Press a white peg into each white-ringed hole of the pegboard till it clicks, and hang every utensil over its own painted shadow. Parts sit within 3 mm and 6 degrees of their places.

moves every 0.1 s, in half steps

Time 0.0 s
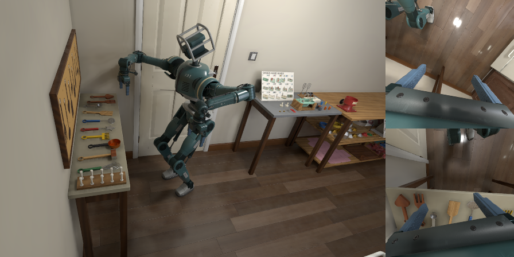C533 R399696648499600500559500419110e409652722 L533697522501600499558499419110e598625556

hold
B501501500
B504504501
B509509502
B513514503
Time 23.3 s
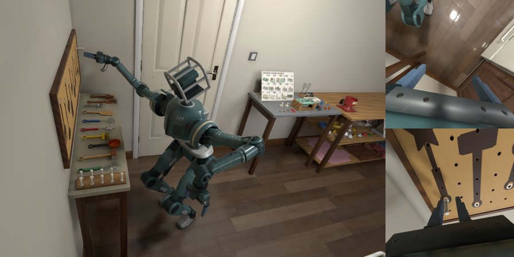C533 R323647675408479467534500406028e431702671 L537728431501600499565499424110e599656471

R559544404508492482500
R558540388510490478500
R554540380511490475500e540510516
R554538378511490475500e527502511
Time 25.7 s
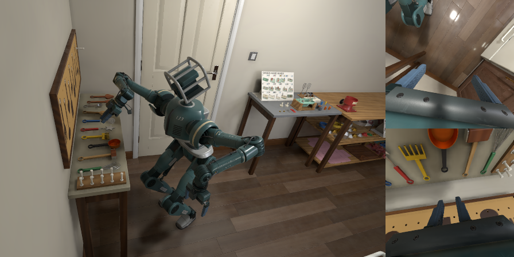C533 R396693534441574469547500412028e400662620 L537728431501600499565499424110e599656471

R567530392510506480500e503470360
R569528391510506480500e515480360
R569528391510506480500e525492366
R569526391508506480500
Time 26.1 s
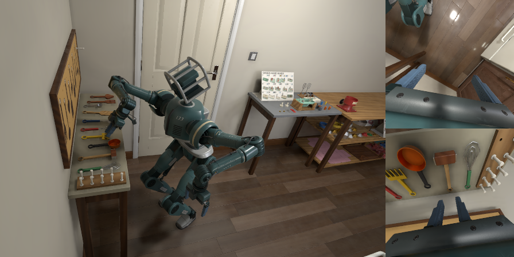C533 R411699511452585478543501409028e403657590 L537728431501600499565499424110e599656471

R569526391508506480500
R569526391508506480500
R570528393506508480500
R570532393506508480500e571522393
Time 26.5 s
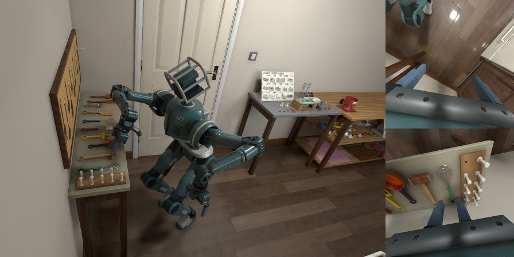C533 R425705489463592486537501407028e414661564 L537728431501600499565499424110e599656471

R568536396506506480500e579526402
R558542408505504483500e576532416
R546546427501504487500
R525544454
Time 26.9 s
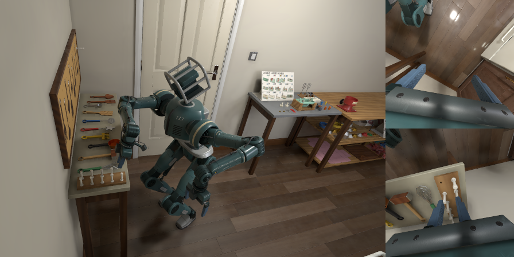C533 R438714470475596492533501406028e430667546 L537728431501600499565499424110e599656471

R512536477500500498500
R500520492
hold
hold
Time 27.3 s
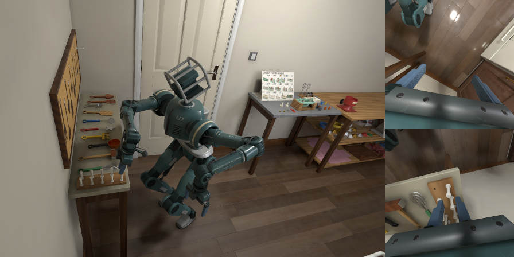C533 R439719467475597492533500405028e432670543 L537728431501600499565499424110e599656471

R500500500
R500502500
R500512500
R498526500
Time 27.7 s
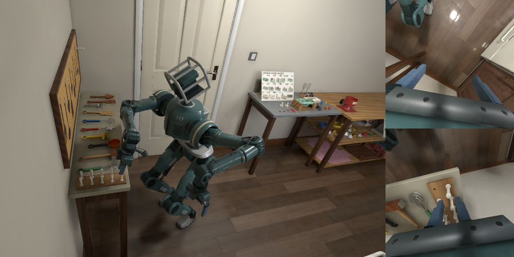C533 R439720467475597492533500406028e432671543 L537728431501600499565499424110e599656471

R498540500
R500546500
R500542500
R500534500
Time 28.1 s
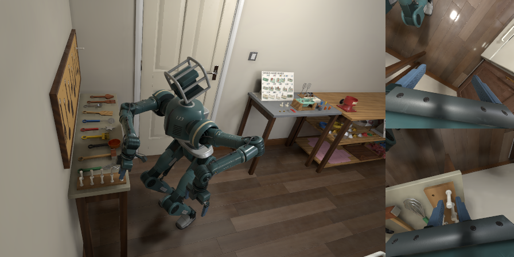C533 R439728467475597492533500406028e431675543 L537728431501600499565499424110e599656471

R500518500498500500500
R500508500
hold
R500500500
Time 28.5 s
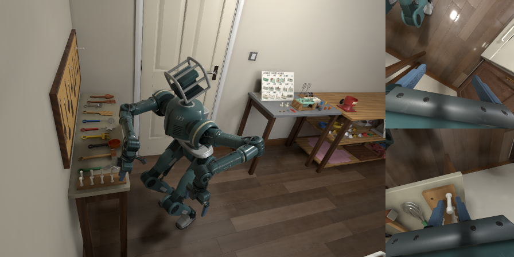C533 R439731467475596491533500406028e430677543 L537728431501600499565499424110e599656471

R500498500500500500472
hold
R500500500
hold
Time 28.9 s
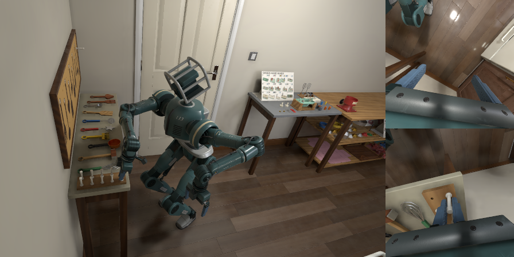C533 R439731467475596491533500406012e430676543 L537728431501600499565499424110e599656471

hold
hold
hold
hold
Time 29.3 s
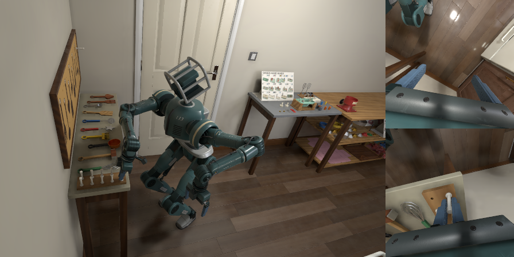C533 R439731467475596491533500406011e430676543 L537728431501600499565499424110e599656471

R500490500
R500476500
R498462502e501476504
R494456509e496466509
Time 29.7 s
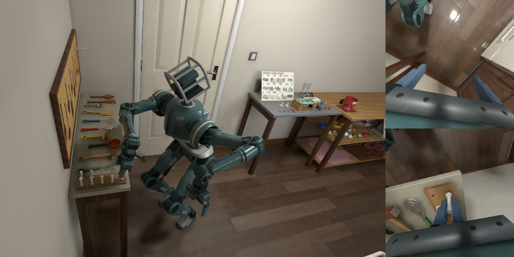C533 R439726467475597491533500406011e431674544 L537728431501600499565499424110e599656471

R480446531499500504500e473462528
R466440554496500511500
R451438578495500517500
R440442594494500520500
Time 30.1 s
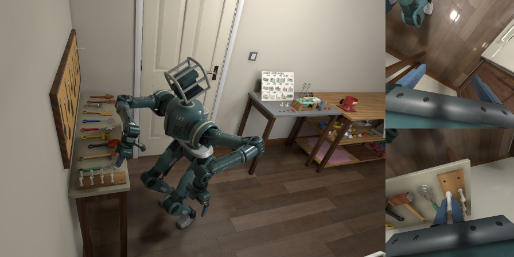C533 R433714477468594488533499406011e422666553 L537728431501600499565499424110e599656471

R434448604492500522500e432456596
R432452606493500524500e440458605
R434454606493500524500e451464606
R435456608493500524500e456474611
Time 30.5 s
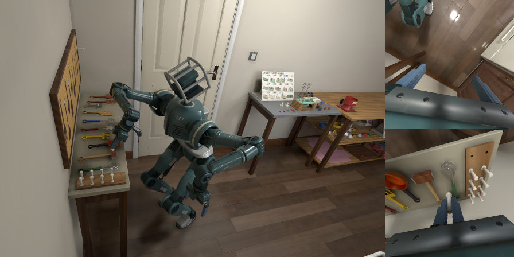C533 R421705496455588483534499406011e409657574 L537728431501600499565499424110e599656471

R433456608493500524500e463482614
R433456608493500524500e472486618
R432454606493500524500e481492623
R434452606493500524500e488500627
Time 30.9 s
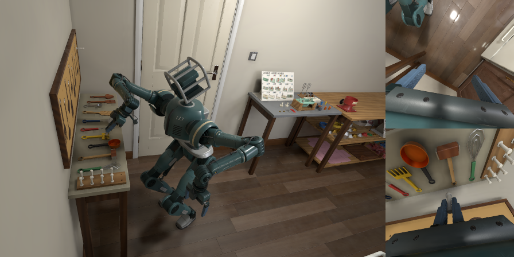C533 R406694521440576477534499406011e402654599 L537728431501600499565499424110e599656471

R437450607493500524500e495510630
R436450605493500524500e503520630
R436448605493500524500e513530630
R438448605493500524500e523540630
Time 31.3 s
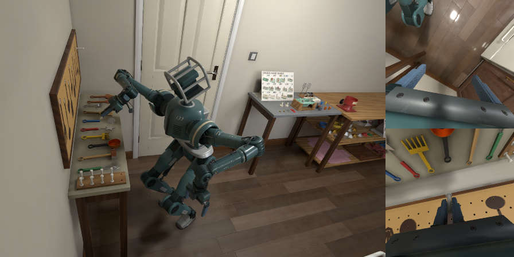C533 R392684544428563472535499406011e403658627 L537728431501600499565499424110e599656471

R440446605491500524500
R442446604491502524500
R442444604491502524500
R443444606491500524500
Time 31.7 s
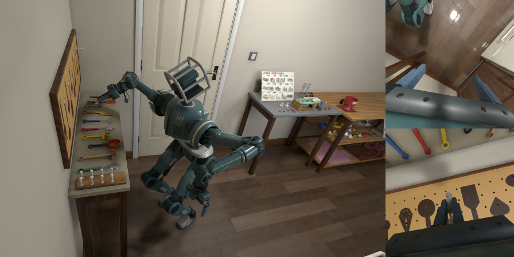C533 R380672566418548469535499406011e411671652 L537728431501600499565499424110e599656471

R443442606491500524500
R445442606491502524500
R447442605491502526500
R449442607491500526500e556572541
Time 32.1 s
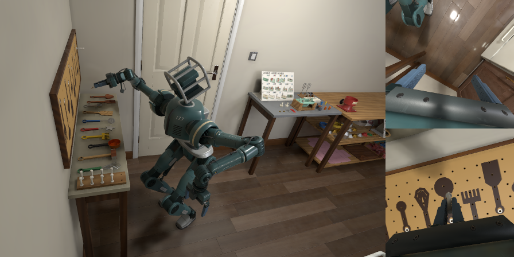C533 R369660588411530467535499406011e424687668 L537728431501600499565499424110e599656471

R452442610491500524500
R452442610491502524500
R454442610491502524500
R456442609491502526500e528538508
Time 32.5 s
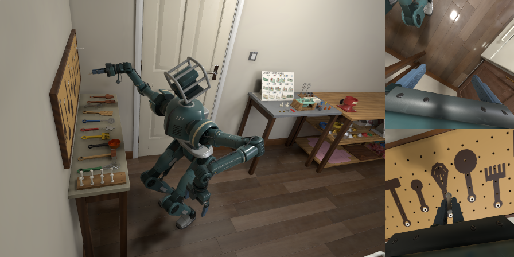C533 R359648611407512466535500406011e433699673 L537728431501600499565499424110e599656471

R456442611491502526500e519532504
R454442610491502526500e510522500
R454442610491500524500e502512498
R452442610491500524500e495502497
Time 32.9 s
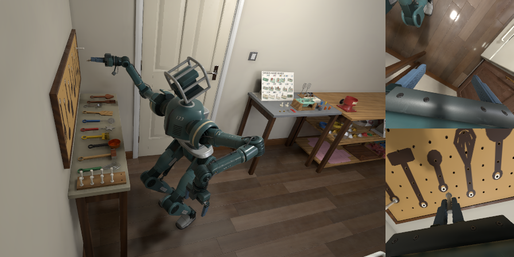C533 R349636635406493466534500406011e435704673 L537728431501600499565499424110e599656471

R449444607491502524500e487492495
R444448595493502524500e478484490
R442458574494502518500
R440472547496502511500
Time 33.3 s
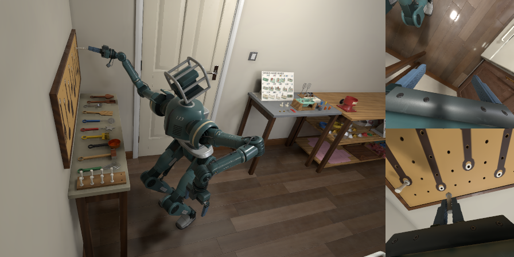C533 R338626655408476467534500406011e431700672 L537728431501600499565499424110e599656471

R449484519
R461494500
R478498492
hold
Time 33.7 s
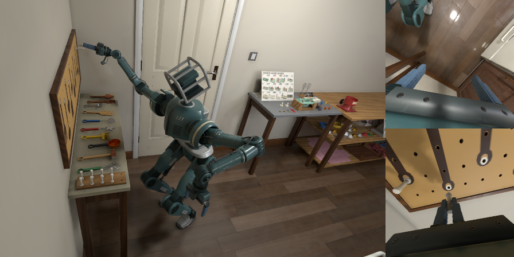C533 R329624657409474468533500406011e428695670 L537728431501600499565499424110e599656471

hold
hold
R489500494
R477500488
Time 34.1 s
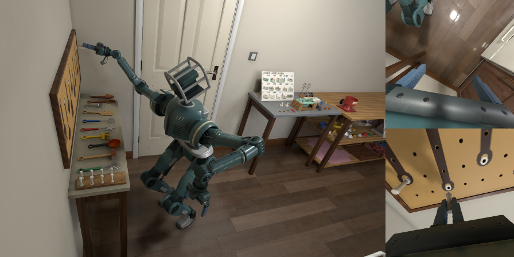C533 R328624657409474468533500406011e428694670 L537728431501600499565499424110e599656471

R475500487
R480500492
R487498495
R489500496
